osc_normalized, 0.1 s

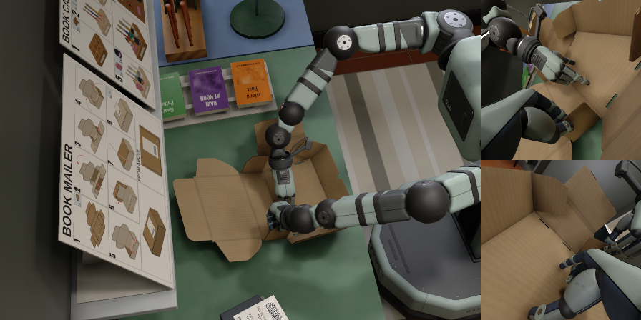R 573 6 13, 0 2 -100, 11 99 2, 52, tips 18 -6 103, 14 80 106, 5 37 63, -9 33 55. L 625 114 76, 25 6 -97, -10 99 4, 0, tips 13 -34 104, 15 -44 104, 4 -44 106, -11 -39 102. Base. Camera 802 930 1653, -6 -55 -83, -97 21 -7

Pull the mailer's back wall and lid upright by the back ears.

[0.000, 0.000, 0.000, 0.000, 0.000, 0.000, -0.27, 0.000, 0.000, 0.000, 0.000, 0.000, 0.000, 0.000, 0.000, 0.000, 0.000, 0.000, 0.000, -0.061, -0.007, -0.003, 0.013, -0.014, 0.001, 1.00, 0.000, 0.000, 0.000, 0.000, 0.000, 0.000, 0.000, 0.000, 0.000, 0.000, 0.000, 0.000, 0.000, 0.000, 0.000]
